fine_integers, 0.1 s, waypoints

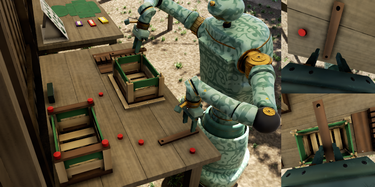R 506 -220 223, 30 1 -95, 2 -100 -1, 29. L 414 247 50, 0 0 -100, 7 -100 0, 54. Base. Camera 918 1011 869, -27 -76 -59, -94 34 0
50614,-21961,22292,-30942,-354,-4754,2881,41389,24749,5047,31371,1120,20,5430,0,0,0

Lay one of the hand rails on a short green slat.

48020,-29200,20611,-31023,9,-4602,1887,41454,24816,5073,31431,1173,-106,5430,16,80,-9
